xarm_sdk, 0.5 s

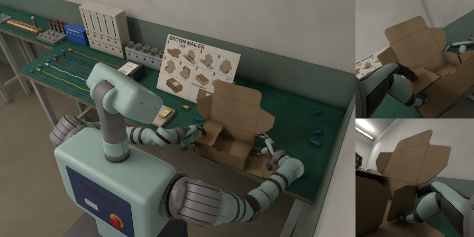R 595 -220 29, 11 79 -61, 73 35 58, 60, tips 18 10 105, 18 83 106, 3 82 105. L 464 -19 81, 34 -39 -85, -93 1 -38, 47, tips 13 -10 105, 18 -68 105, 4 -71 105. Base. Camera -280 -434 1037, 59 42 -70, 54 -84 -5
right.set_servo_cartesian([595.2, -220.4, 29.1, 136.4, -32.7, 142.8])
right.set_gripper_position(633)
right.move_thumb(17.8, 9.8, 105.4)
right.move_index(18.2, 82.6, 106.3)
right.move_middle(3.2, 82.3, 105.3)
left.set_servo_cartesian([463.8, -18.9, 81.2, -156.1, -21.2, -99.4])
left.set_gripper_position(494)
left.move_thumb(12.8, -10.2, 104.5)
left.move_index(17.9, -68.0, 105.2)
left.move_middle(3.6, -71.4, 105.0)
base.move(0.0, 0.0, 0.0)

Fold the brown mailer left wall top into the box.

right.set_servo_cartesian([596.1, -219.0, 25.0, 135.7, -32.0, 143.3])
right.set_gripper_position(491)
right.move_thumb(12.6, 13.7, 104.4)
right.move_index(17.1, 74.3, 105.6)
right.move_middle(3.2, 72.7, 104.9)
left.set_servo_cartesian([464.5, -18.2, 80.9, -156.1, -21.5, -99.2])
left.set_gripper_position(492)
left.move_thumb(12.8, -8.9, 104.3)
left.move_index(17.8, -68.7, 105.2)
left.move_middle(3.6, -66.8, 105.0)
base.move(0.0, 0.1, 0.0)
